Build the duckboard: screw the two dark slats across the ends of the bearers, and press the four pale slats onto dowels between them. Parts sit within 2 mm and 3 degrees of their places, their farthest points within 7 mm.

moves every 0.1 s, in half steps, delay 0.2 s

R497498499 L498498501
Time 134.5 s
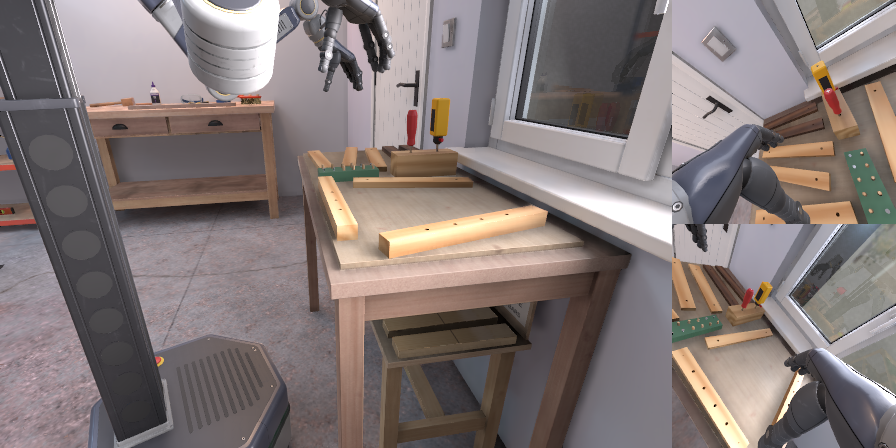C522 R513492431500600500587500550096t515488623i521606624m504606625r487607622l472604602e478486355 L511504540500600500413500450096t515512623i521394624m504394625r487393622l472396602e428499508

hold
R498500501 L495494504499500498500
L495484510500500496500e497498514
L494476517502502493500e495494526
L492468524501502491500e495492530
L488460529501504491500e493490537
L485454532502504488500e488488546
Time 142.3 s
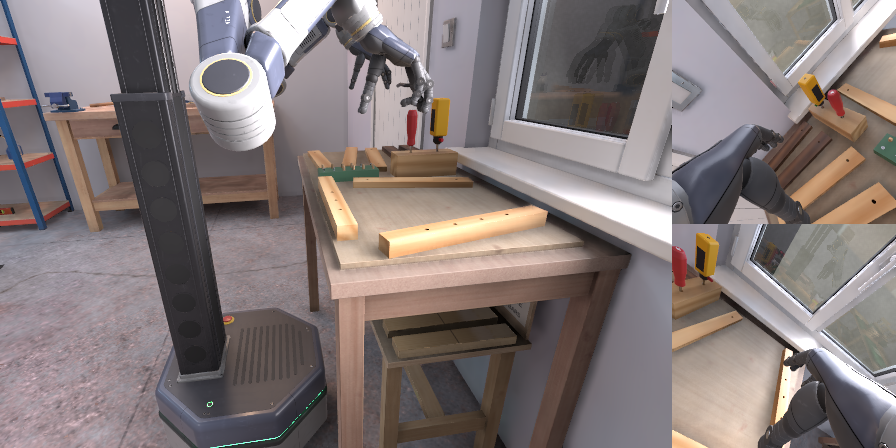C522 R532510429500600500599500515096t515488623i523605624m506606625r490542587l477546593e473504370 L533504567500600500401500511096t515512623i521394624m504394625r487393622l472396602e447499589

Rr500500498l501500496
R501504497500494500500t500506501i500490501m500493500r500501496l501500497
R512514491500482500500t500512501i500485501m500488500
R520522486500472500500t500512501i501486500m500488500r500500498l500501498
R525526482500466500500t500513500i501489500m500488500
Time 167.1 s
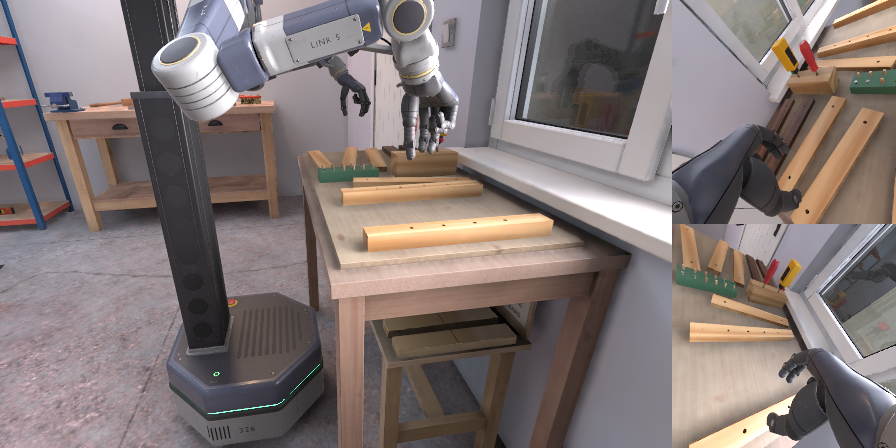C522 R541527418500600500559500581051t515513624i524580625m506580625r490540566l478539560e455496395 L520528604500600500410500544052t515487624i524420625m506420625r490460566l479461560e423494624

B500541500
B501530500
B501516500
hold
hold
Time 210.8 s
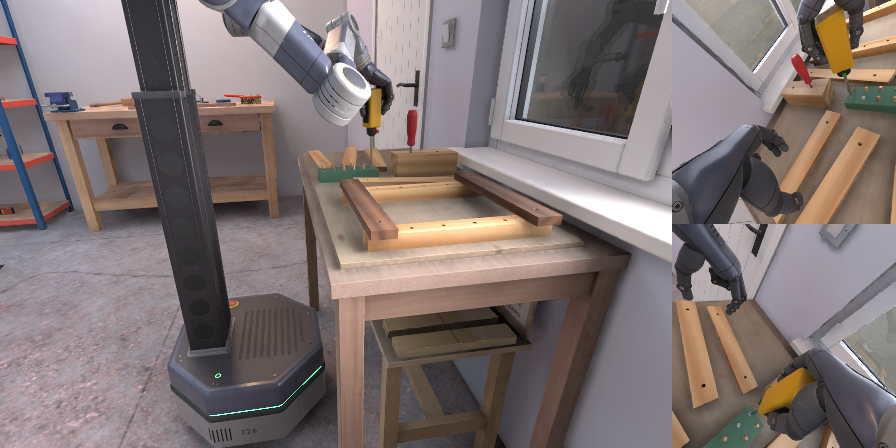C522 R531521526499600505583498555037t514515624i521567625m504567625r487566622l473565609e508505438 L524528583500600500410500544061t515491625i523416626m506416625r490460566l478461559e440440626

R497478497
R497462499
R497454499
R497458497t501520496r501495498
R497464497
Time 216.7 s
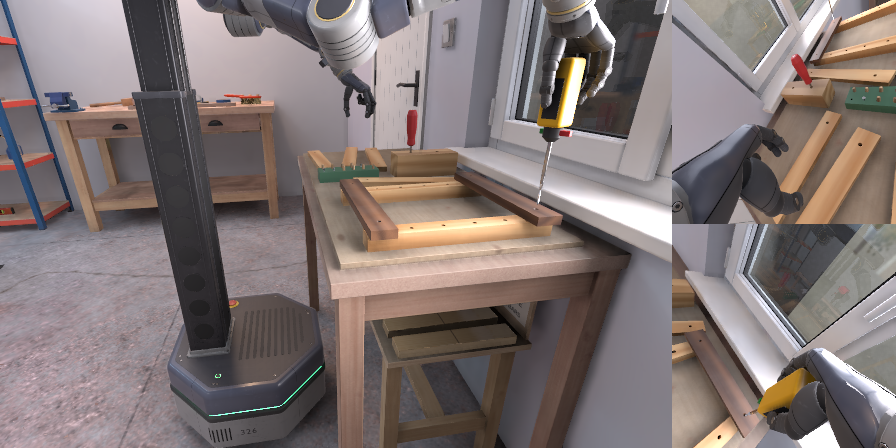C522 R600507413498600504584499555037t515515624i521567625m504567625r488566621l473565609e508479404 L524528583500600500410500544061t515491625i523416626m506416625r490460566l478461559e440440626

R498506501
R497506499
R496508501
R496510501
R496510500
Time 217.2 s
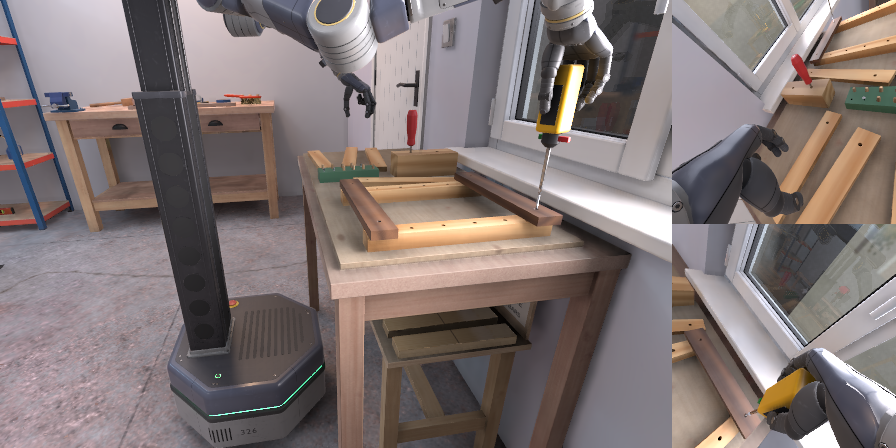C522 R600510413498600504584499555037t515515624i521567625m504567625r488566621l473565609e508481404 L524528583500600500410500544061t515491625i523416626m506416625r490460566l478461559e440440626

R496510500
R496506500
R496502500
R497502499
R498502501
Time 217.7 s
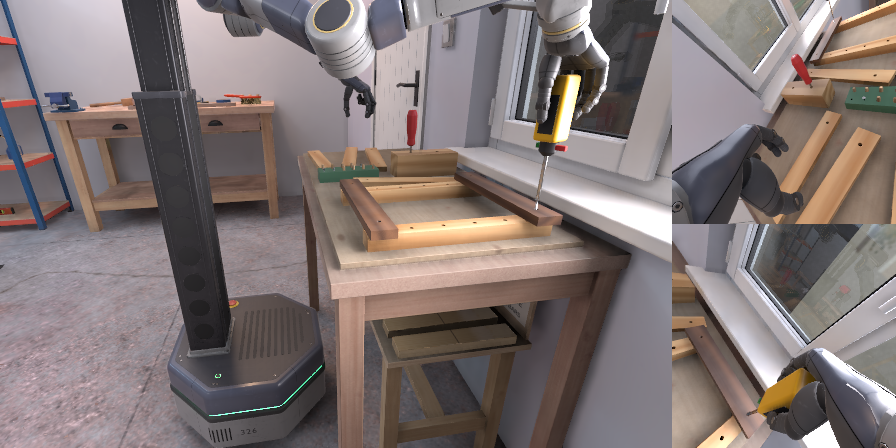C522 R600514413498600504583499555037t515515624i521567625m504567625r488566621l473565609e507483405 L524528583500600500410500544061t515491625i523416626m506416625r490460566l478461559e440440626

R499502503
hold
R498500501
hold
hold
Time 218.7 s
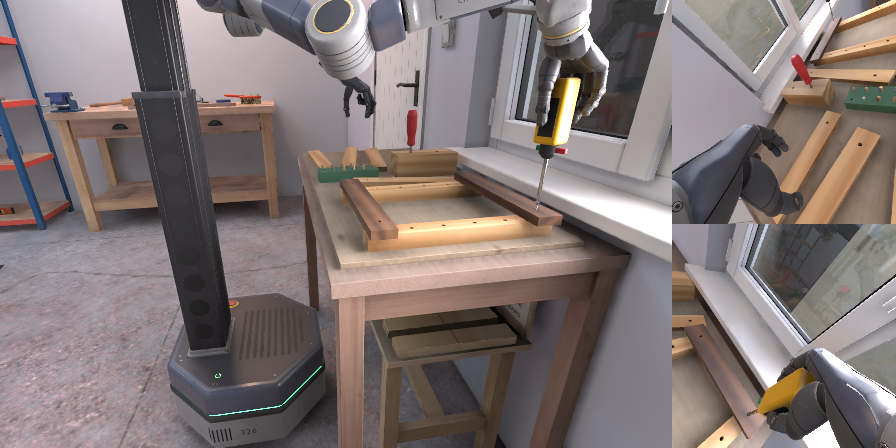C522 R600515414498600503584499555037t515515624i521567625m504567625r488566621l473565609e507483405 L524528583500600500410500544061t515491625i523416626m506416625r490460566l478461559e440440626

R497508499
R498514501
R498520501
R499526498
R499526496
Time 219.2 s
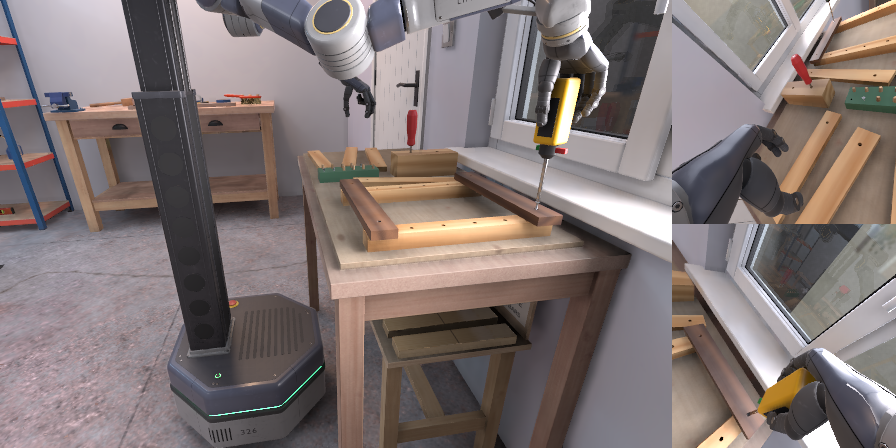C522 R600515414499600503583499555037t515515624i521567625m504567625r488566621l473565609e507483405 L524528583500600500410500544061t515491625i523416626m506416625r490460566l478461559e440440626

R499526496t502521496r500498500
hold
R498528494
hold
hold
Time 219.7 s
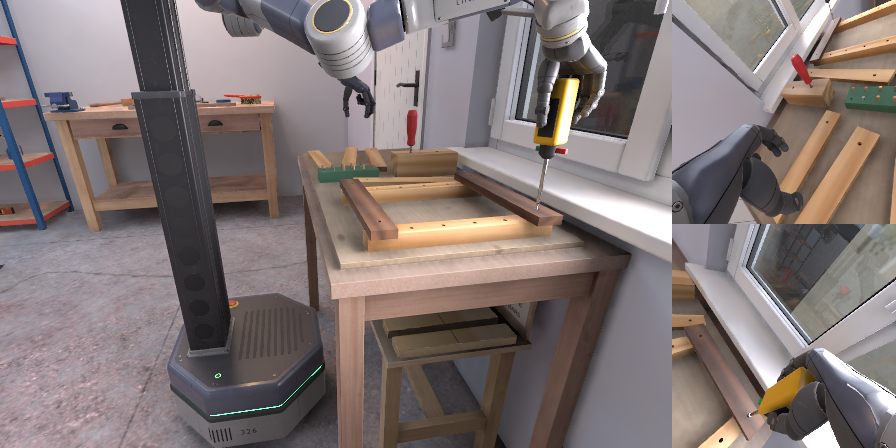C522 R601515414499600503583499556037t514515624i521567625m504567625r487567621l473565609e508483406 L524528583500600500410500544061t515491625i523416626m506416625r490460566l478461559e440440626

hold
R498526494
R498526494
hold
R495526493
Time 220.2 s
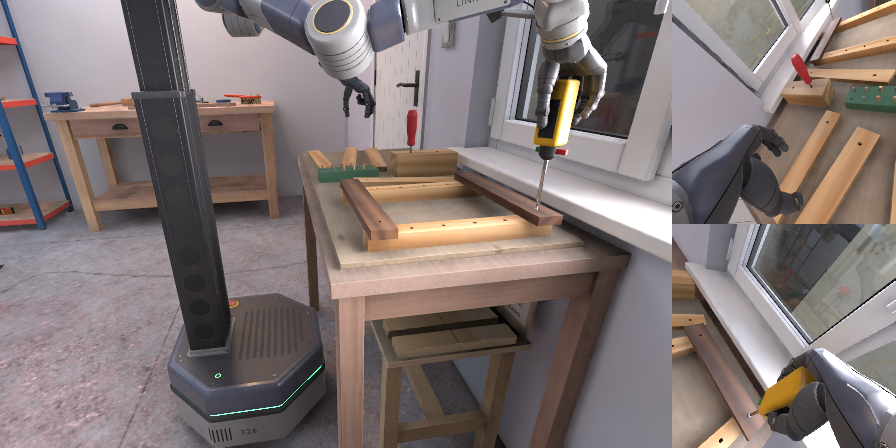C522 R601516414499600503583499556037t514515624i521567625m505567625r487567622l473565609e508483406 L524528583500600500410500544061t515491625i523416626m506416625r490460566l478461559e440440626

hold
hold
R498526494
hold
hold
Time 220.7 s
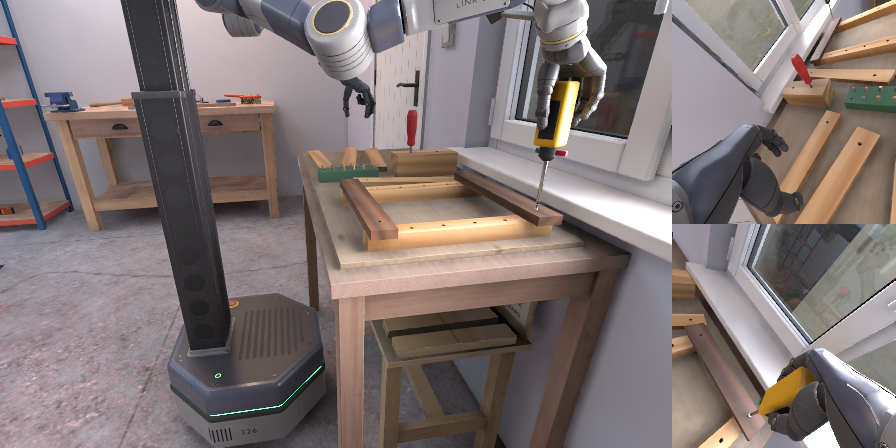C522 R601516414499600503583499556037t513515624i522567625m505568625r487568622l473565609e508484406 L524528583500600500410500544061t515491625i523416626m506416625r490460566l478461559e440440626

hold
hold
hold
R496524495
hold
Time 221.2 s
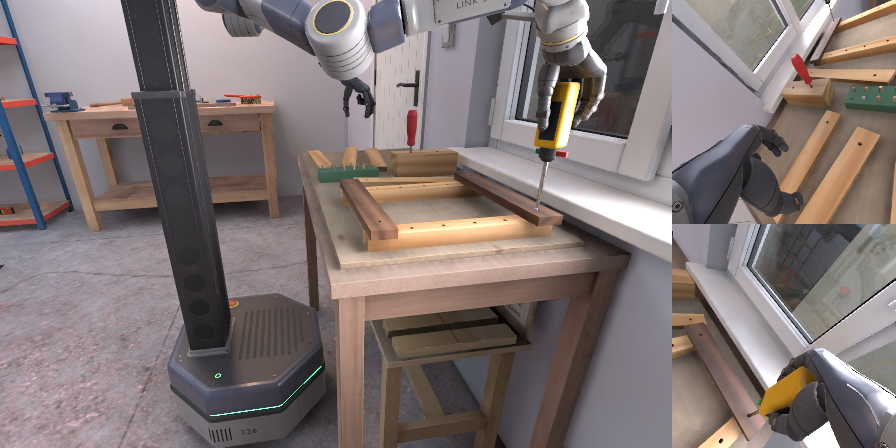C522 R601517414499600503583499556037t512515624i522567625m505568625r487568622l473565609e508484406 L524528583500600500410500544061t515491625i523416626m506416625r490460566l478461559e440440626

hold
R497524493
hold
hold
R496524495
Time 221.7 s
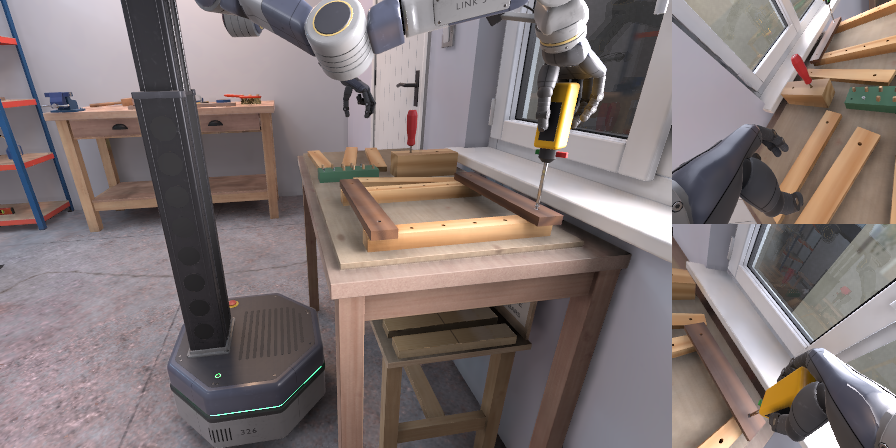C522 R601517414499600503583499556037t512516624i522566625m505568625r487568622l473565609e508484406 L524528583500600500410500544061t515491625i523416626m506416625r490460566l478461559e440440626

hold
Rt506521497
hold
R497524493
hold
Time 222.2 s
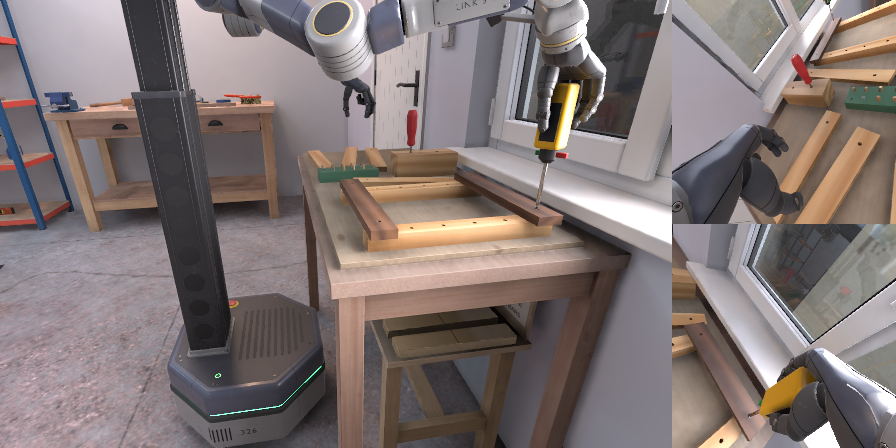C522 R601517414499600503583499556037t512516624i522566625m505568625r487569622l473565609e508484406 L524528583500600500410500544061t515491625i523416626m506416625r490460566l478461559e440440626

R496524495
hold
hold
hold
R496524495
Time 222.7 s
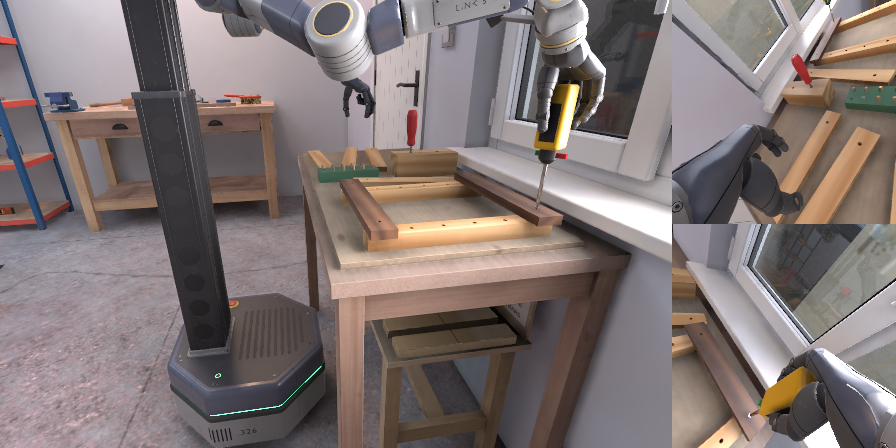C522 R601518414499600503583499556037t512516624i522566625m505568625r487569622l473565609e508484406 L524528583500600500410500544061t515491625i523416626m506416625r490460566l478461559e440440626

Rt507521497
R497526493
hold
Rt504521497
hold
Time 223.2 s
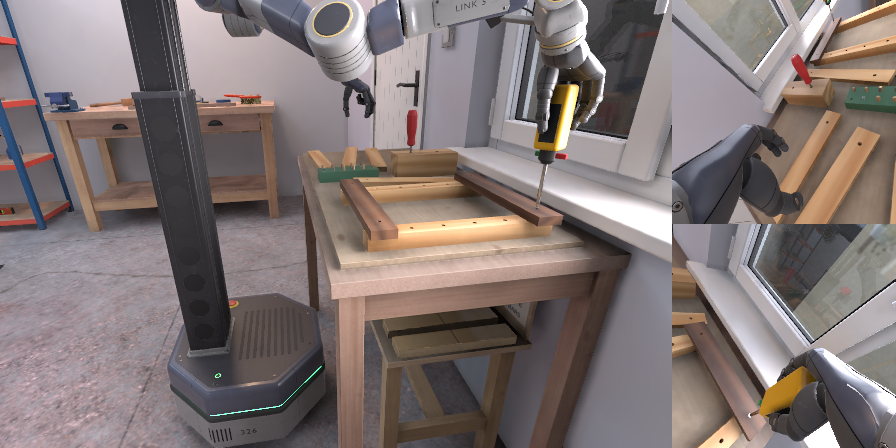C522 R601518414499600503583499556037t512516624i522566625m505568625r487568622l473565609e508484406 L524528583500600500410500544061t515491625i523416626m506416625r490460566l478461559e440440626

R496526495
hold
hold
R497526493
hold
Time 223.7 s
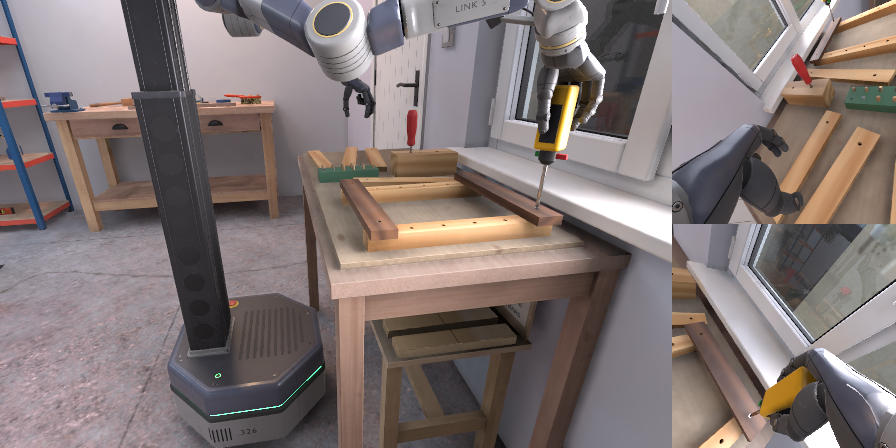C522 R601518414499600503583499556037t510516623i522566625m505569625r487569622l473565609e508484406 L524528583500600500410500544061t515491625i523416626m506416625r490460566l478461559e440440626

hold
R495526493
hold
R497526493
R497526493
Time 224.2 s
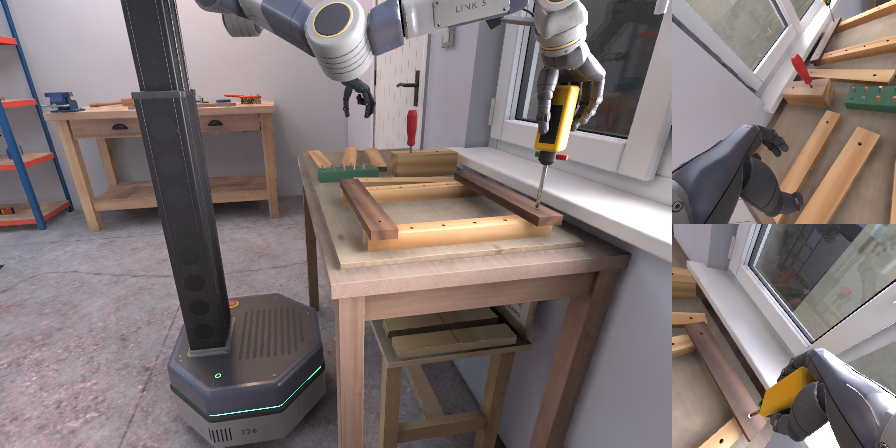C522 R601518414499600503583499556036t510516623i522566625m505569625r487569622l473565609e508484406 L524528583500600500410500544061t515491625i523416626m506416625r490460566l478461559e440440626

hold
R495528493
hold
hold
R497528493
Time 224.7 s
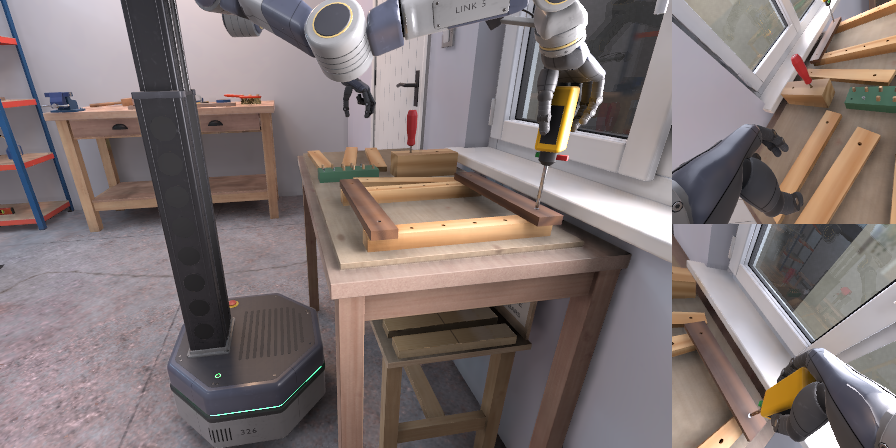C522 R601518414500600503583499556036t509516623i522566625m505569625r487570622l473565609e508484406 L524528583500600500410500544061t515491625i523416626m506416625r490460566l478461559e440440626

hold
hold
R495528493
hold
R497528493501504502500
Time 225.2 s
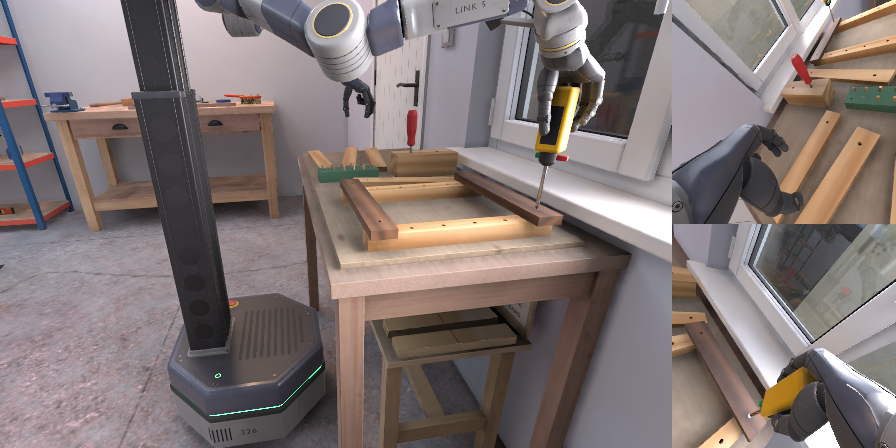C522 R601519414500600503583499556036t509516623i522566625m505569625r487570622l473565609e508484406 L524528583500600500410500544061t515491625i523416626m506416625r490460566l478461559e440440626

hold
Rr501495499
hold
hold
R495526493
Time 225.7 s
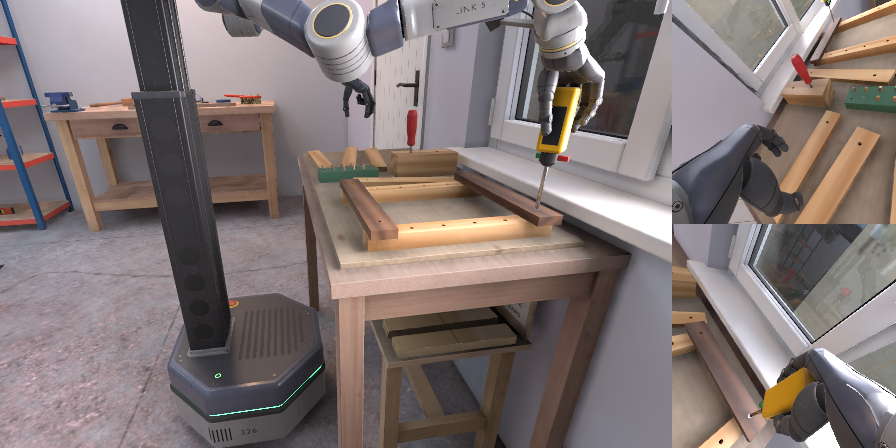C522 R601519414500600503583498556036t505516623i522565624m505570625r488572623l473565609e508484406 L524528583500600500410500544061t515491625i523416626m506416625r490460566l478461559e440440626

Rm499493498r500495498
hold
hold
Rt512520498r500496499
hold
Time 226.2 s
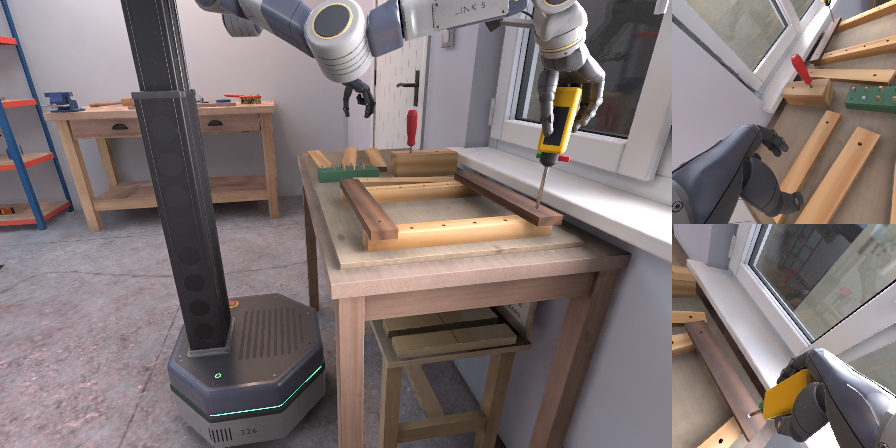C522 R601519414500600503583499556036t503516623i522564624m505570625r488573622l473565609e507485406 L524528583500600500410500544061t515491625i523416626m506416625r490460566l478461559e440440626

hold
hold
hold
hold
hold
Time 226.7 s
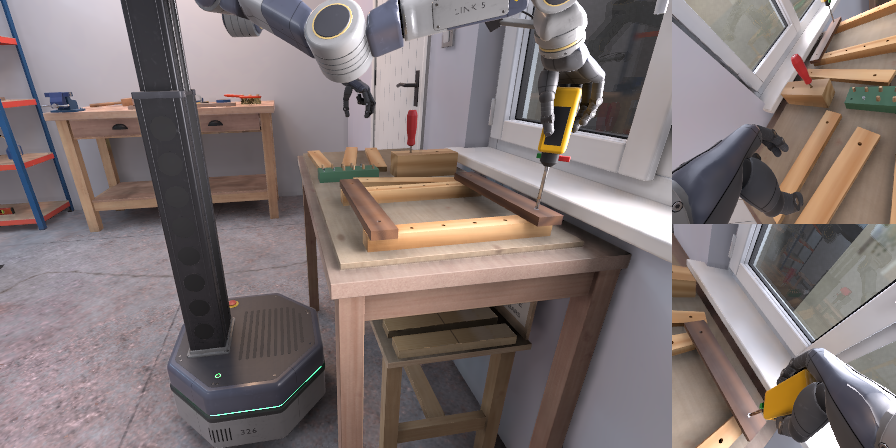C522 R601519414500600503583499556035t502516622i522564624m505570625r487573622l473565609e507485406 L524528583500600500410500544061t515491625i523416626m506416625r490460566l478461559e440440626

hold
R496512495
R496496495
R497472497
R493446503t509520498i499491498r500497499
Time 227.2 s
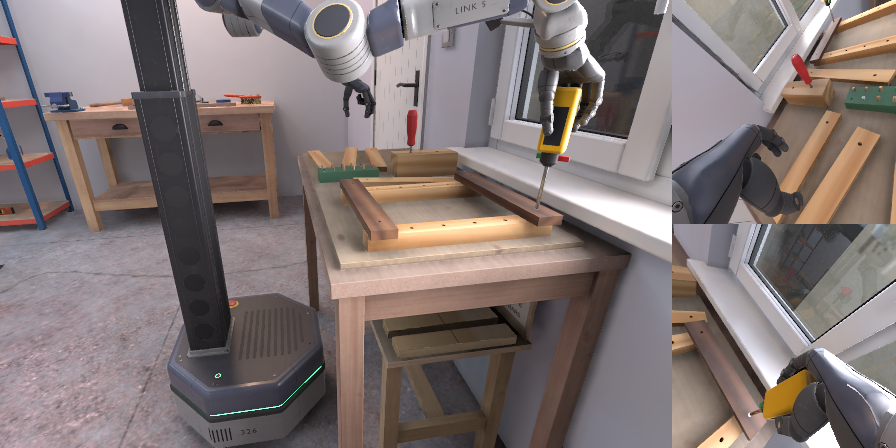C522 R601518414498600503583500556037t507516623i522566625m504570625r487572622l473565609e507484406 L524528583500600500410500544061t515491625i523416626m506416625r490460566l478461559e440440626

R476440527t503520497i499489497e490494485
R458450551t498520496i499487497m500494498
R446472571
R440490582t498519496r501499500
R438498587
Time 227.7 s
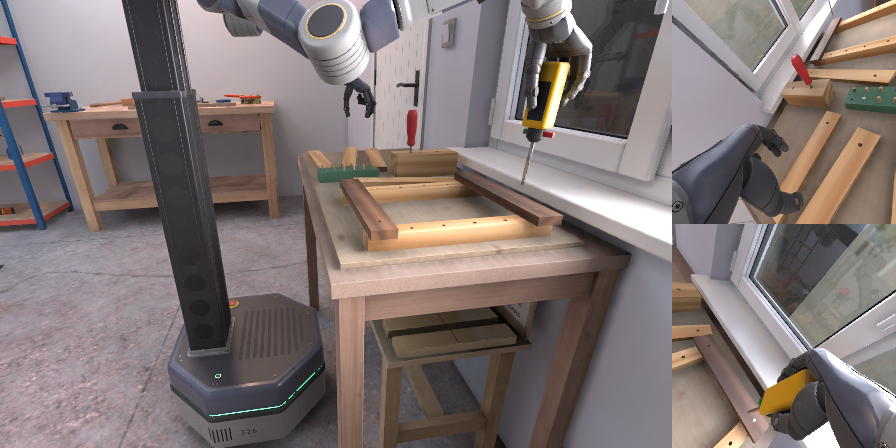C522 R592507426499600503584499555036t508516624i521566625m504570626r487572621l473565609e503487403 L524528583500600500410500544061t515491625i523416626m506416625r490460566l478461559e440440626

R438496587502500499500
R437496585e478534511
R435496586t500519497i500490497e483528511
R436496588e489526515
R438498587e493524520
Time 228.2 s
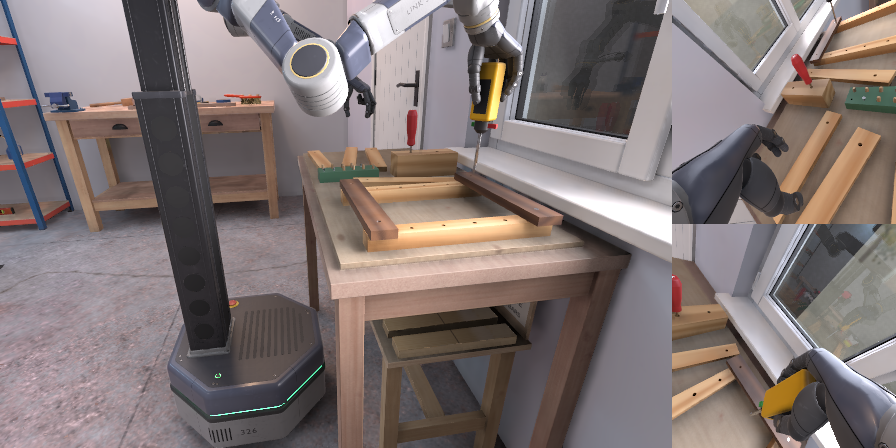C522 R575507450500600504584498554036t505516623i521565625m504570626r488573622l473565609e496499406 L524528583500600500410500544061t515491625i523416626m506416625r490460566l478461559e440440626

R437498585499498498500e498522522
R437498585e501518523
R437498585500500500500e506514526
R437496585e512510530
R435498586e517508532
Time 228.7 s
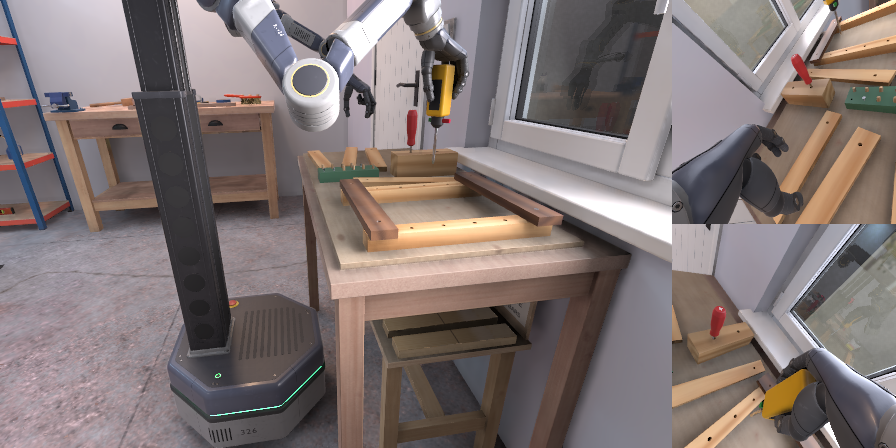C522 R558507475501600504584497555036t504516623i522565625m504570626r488573622l473565609e495505412 L524528583500600500410500544061t515491625i523416626m506416625r490460566l478461559e440440626

R437498585e522504534
R436498583e526502539
R437498585e528498545
R437498585e532494550
R436498583
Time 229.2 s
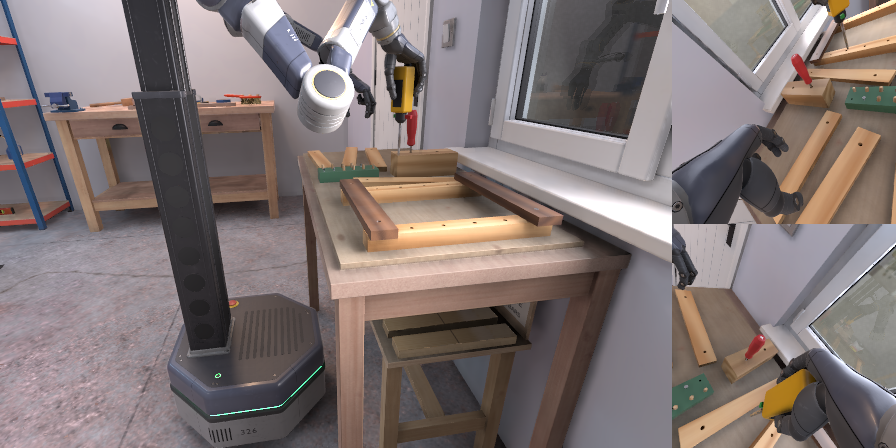C522 R541507499501600504584498555036t504516623i522565625m504570626r488573622l473565609e501506423 L524528583500600500410500544061t515491625i523416626m506416625r490460566l478461559e440440626

R438498582
R442498577499500498500
R448502565
R457508554
R470524538e499506524
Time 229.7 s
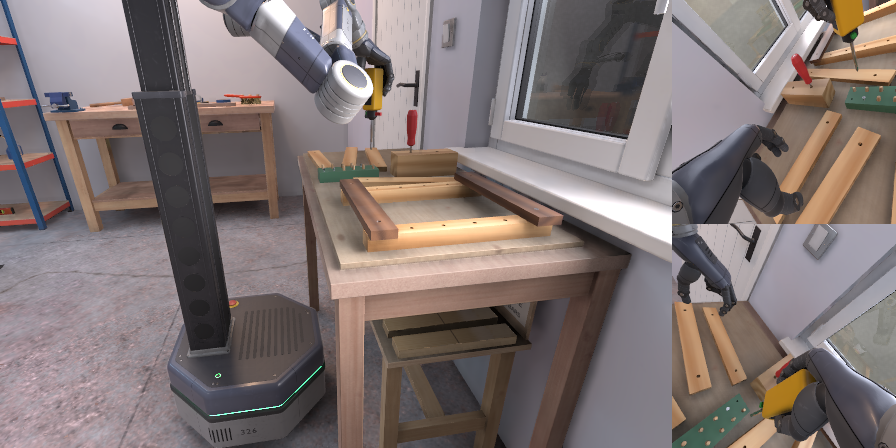C522 R526508521501600503584497555036t504516623i522565625m504570626r488573622l473565609e509504440 L524528583500600500410500544061t515491625i523416626m506416625r490460566l478461559e440440626

R482538520e488514503
R492536507502500499500e484518491
R497528499
R499514496
Rt501519497m501493498
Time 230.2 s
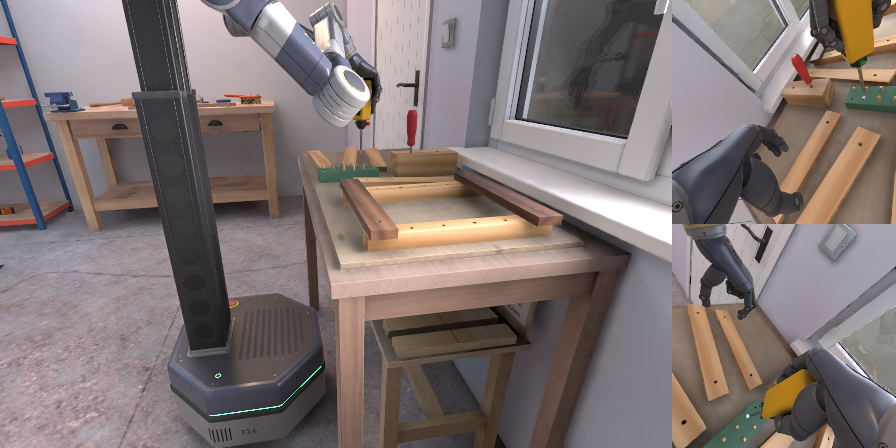C522 R523517526502600504584497555036t504516623i522565625m504570626r488573622l473565609e506507442 L524528583500600500410500544061t515491625i523416626m506416625r490460566l478461559e440440626

R497498499
hold
hold
hold
hold
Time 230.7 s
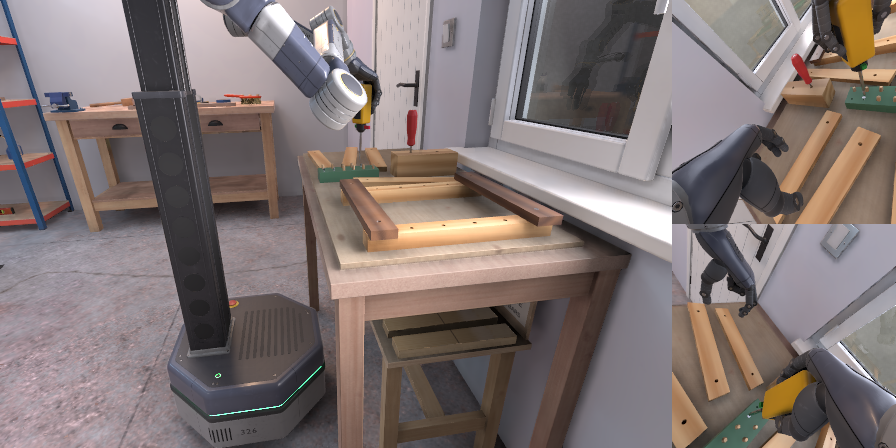C522 R523518526501600504584497555036t502516623i522565625m505570626r488573622l473565609e506508442 L524528583500600500410500544061t515491625i523416626m506416625r490460566l478461559e440440626

hold
R500496494
hold
R499498496
hold
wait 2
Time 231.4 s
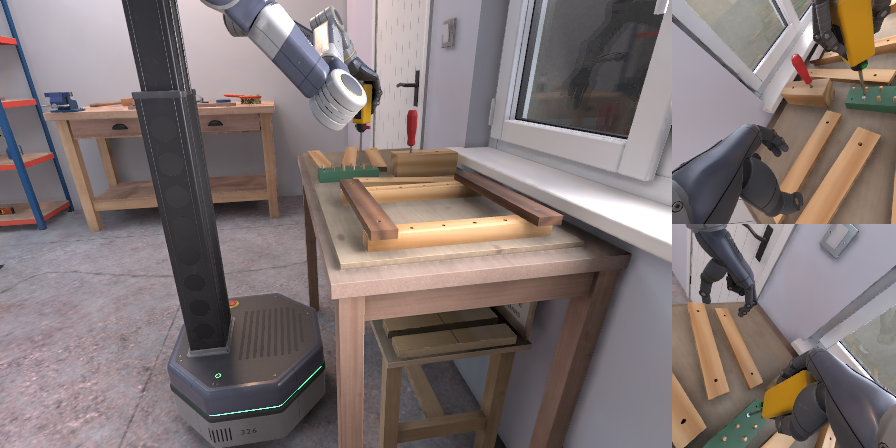C522 R523518525501600504584497555036t502516623i522565625m505570626r488573622l473565609e506508441 L524528583500600500410500544061t515491625i523416626m506416625r490460566l478461559e440440626

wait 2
R501502497
R505508496
R502510495
R499510496
R497510497
R499508496
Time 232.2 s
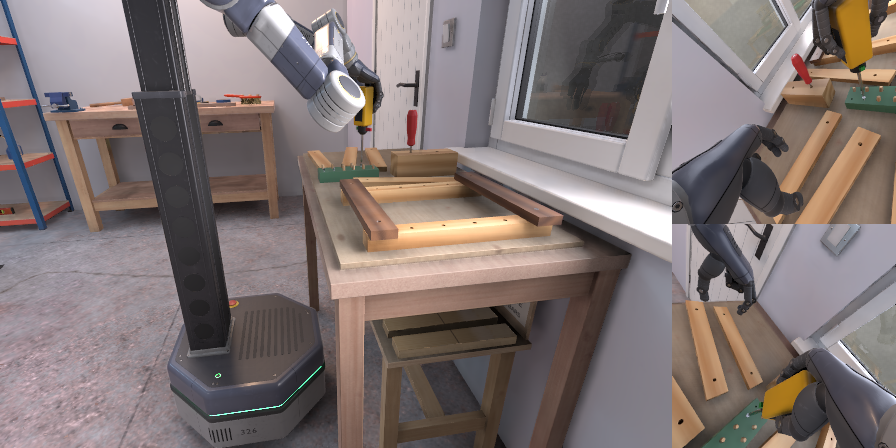C522 R523520525501600504584497555036t502516623i522565625m505570626r488573622l473565609e504509440 L524528583500600500410500544061t515491625i523416626m506416625r490460566l478461559e440440626

R499508498
R499508498
hold
R497508497
hold
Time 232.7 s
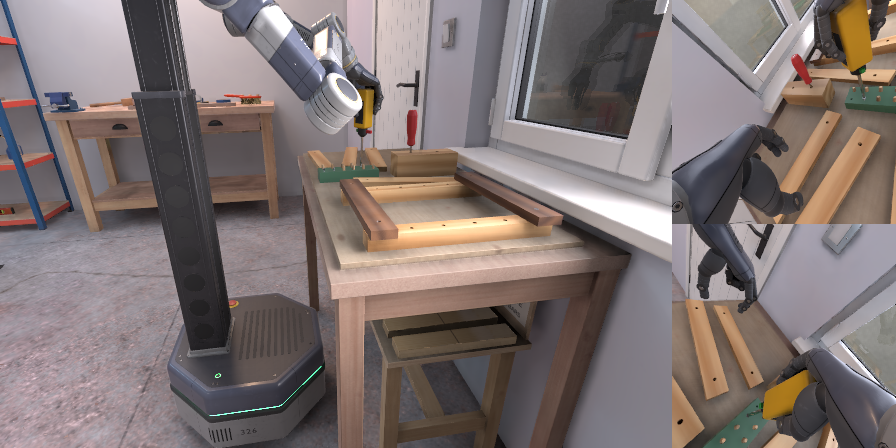C522 R524521525502600504584496555035t500516622i522564625m505570626r488574622l473565609e503510440 L524528583500600500410500544061t515491625i523416626m506416625r490460566l478461559e440440626

hold
hold
R497504497
R497492497
R499478496t506518498i499492497r500497500
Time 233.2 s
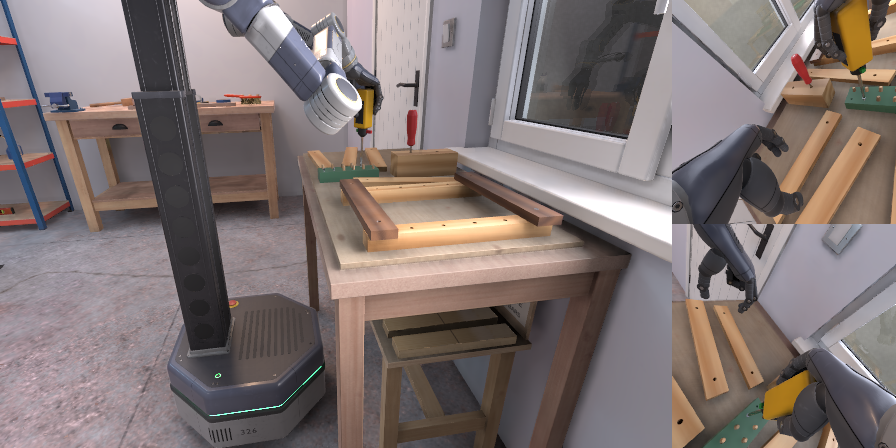C522 R524521525502600504584496555035t500516622i522564625m505570626r488574622l473565609e503510440 L524528583500600500410500544061t515491625i523416626m506416625r490460566l478461559e440440626

R499462498
R497454499
R497456499e527474513
R497464497
R499478496
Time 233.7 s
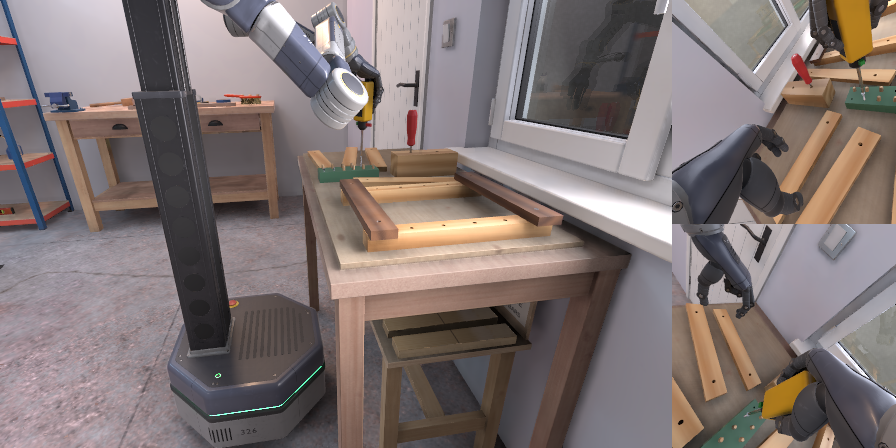C522 R524513525502600504584497555036t502516623i521564624m505570626r488573622l473565609e508505443 L524528583500600500410500544061t515491625i523416626m506416625r490460566l478461559e440440626

hold
Rt503519497
hold
hold
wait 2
R499478496
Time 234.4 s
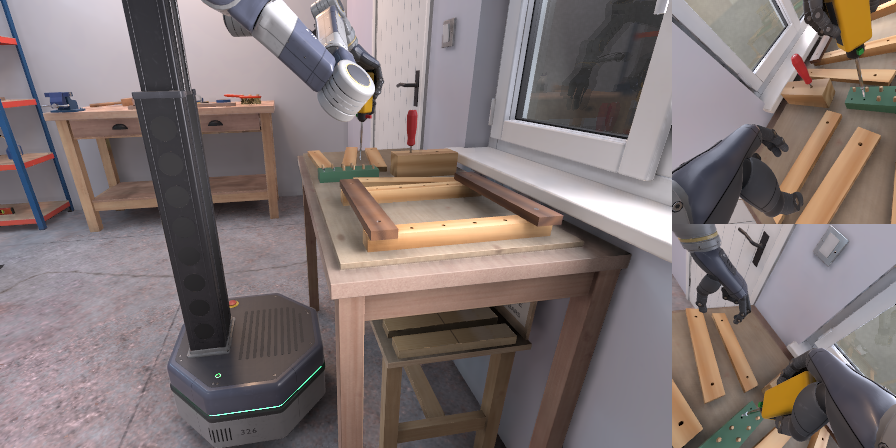C522 R524510525501600504584497555036t502516623i521564624m505570626r488573622l473565609e510504444 L524528583500600500410500544061t515491625i523416626m506416625r490460566l478461559e440440626

R504458494
R522450480499500498500
R544456463497500499500
R564472449
R576486442499500498500e498494445
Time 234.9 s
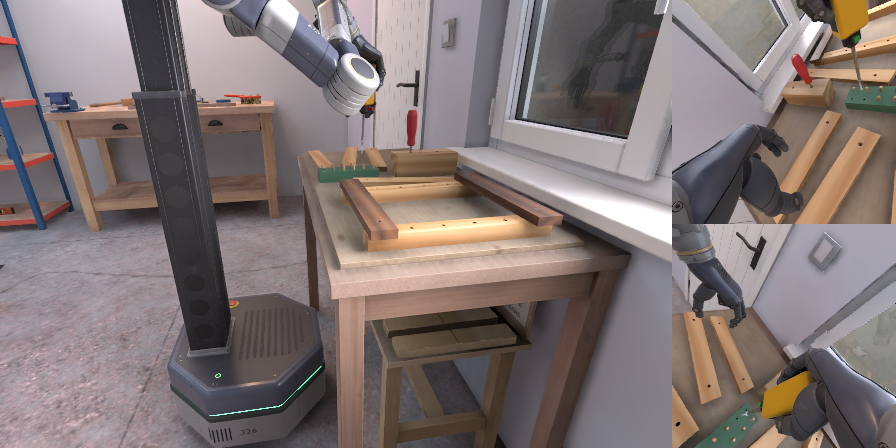C522 R529501521502600503584497555036t502516623i521564624m505570626r488573622l473565609e514499443 L524528583500600500410500544061t515491625i523416626m506416625r490460566l478461559e440440626

R579492439499500498500e495494444
R577492440
R578492441499500496500
R578492441
R577492440
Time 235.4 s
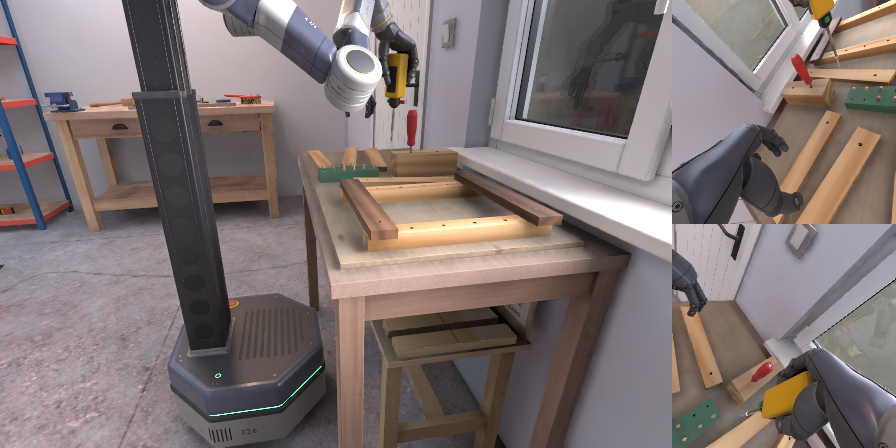C522 R551499505503600502583496555036t502516623i521564624m505570626r488573622l473565609e512498430 L524528583500600500410500544061t515491625i523416626m506416625r490460566l478461559e440440626

R579492439497500499500
R579492439
R575492440499500496500e506478476
R572492444e506478478
R569492447e508478488
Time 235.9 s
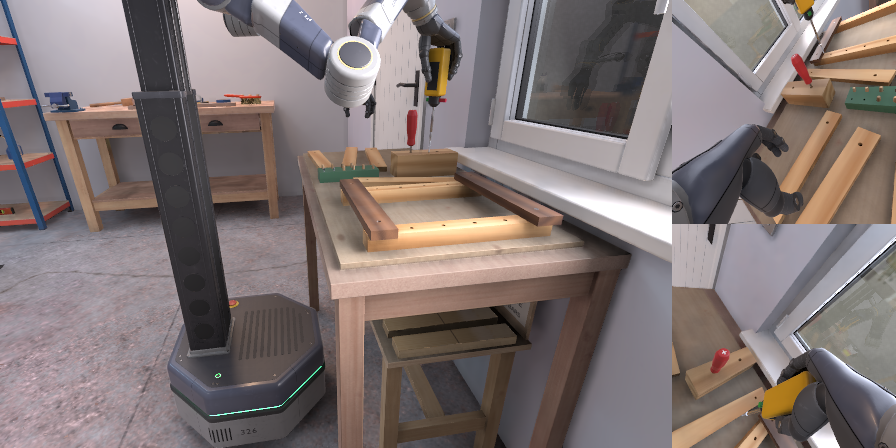C522 R573498488504600500583497555036t502516623i521564624m505570626r488573622l473565609e512494423 L524528583500600500410500544061t515491625i523416626m506416625r490460566l478461559e440440626

R557500454499502498500e506484493
R544510465e502492495
R529522476
R516534485497500497500
R506534493
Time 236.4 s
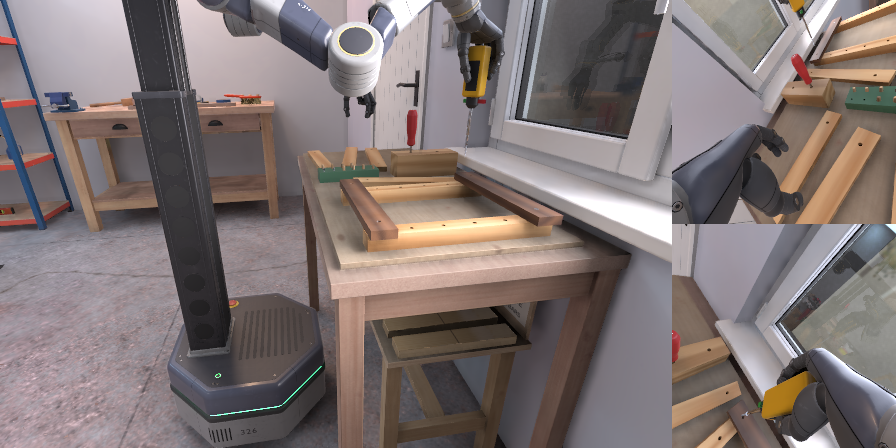C522 R588499477505600500584496555036t502516623i521564624m505570626r488573622l473565609e513491420 L524528583500600500410500544061t515491625i523416626m506416625r490460566l478461559e440440626

R499526498
R497514499
hold
hold
hold
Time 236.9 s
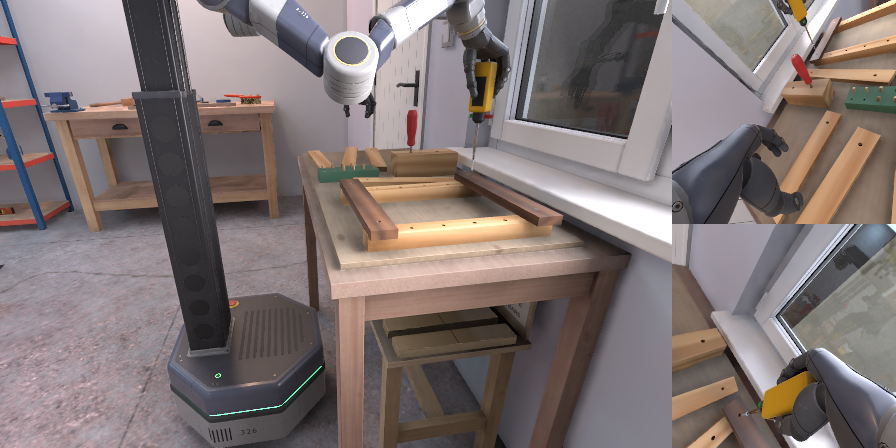C522 R589507476506600499583496555036t502516623i521564624m505570626r488573622l473565609e511494421 L524528583500600500410500544061t515491625i523416626m506416625r490460566l478461559e440440626

hold
hold
hold
R496496501
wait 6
R496502500
R496506501
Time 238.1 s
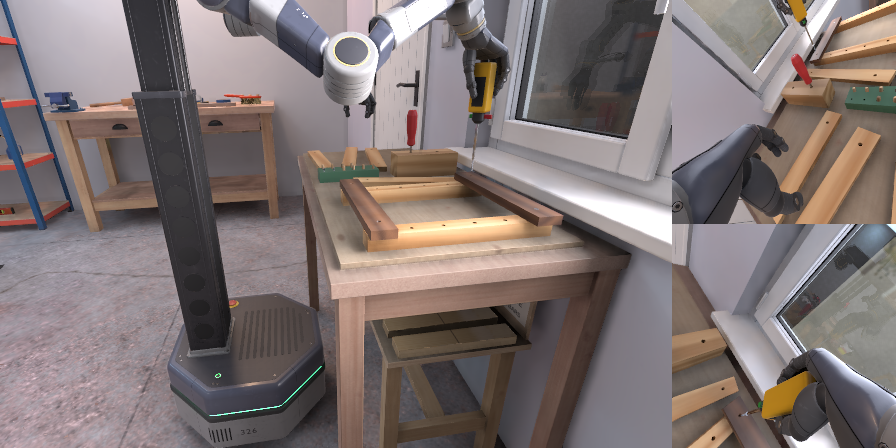C522 R589507476506600499583496555036t502516623i521564624m505570626r488573622l473565609e511494421 L524528583500600500410500544061t515491625i523416626m506416625r490460566l478461559e440440626

R498508501
R498506501
R497508499
R497510499
R497510499
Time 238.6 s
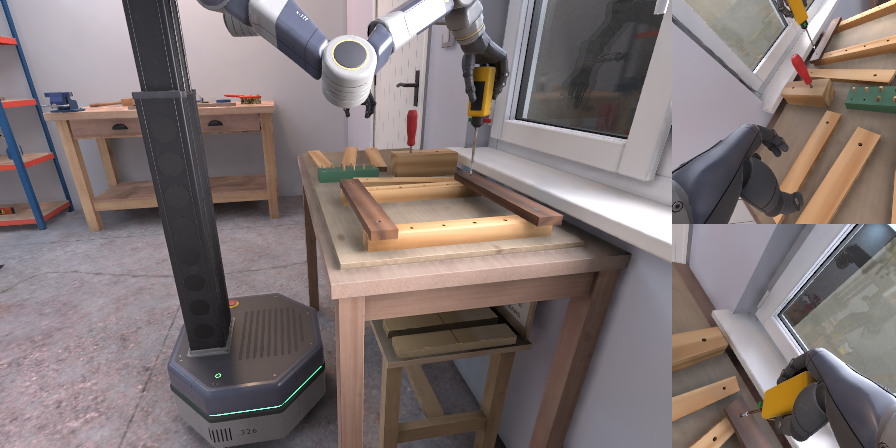C522 R589510476506600499583496555036t502516623i521564624m505570626r488573622l473565609e510496421 L524528583500600500410500544061t515491625i523416626m506416625r490460566l478461559e440440626

R497510499
R496508500
R494506500
R496504500
R497504499
